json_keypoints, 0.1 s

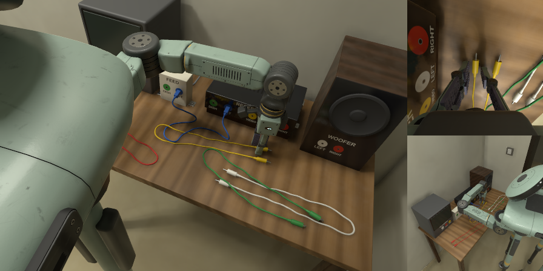R 533 -398 798, 0 0 -100, -100 -2 0, 24. Base. Camera -38 -296 1447, 66 8 -75, 19 -98 6
{"arm": {"points": [532.8, -398.3, 918.3, 554.8, -398.0, 798.3, 510.9, -398.8, 798.2]}, "base": [0.0, 0.0, 0.000]}

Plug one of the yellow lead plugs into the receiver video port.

{"arm": {"points": [532.7, -398.3, 916.3, 549.8, -398.1, 796.3, 515.9, -398.7, 796.2]}, "base": [0.0, 0.2, 0.000]}
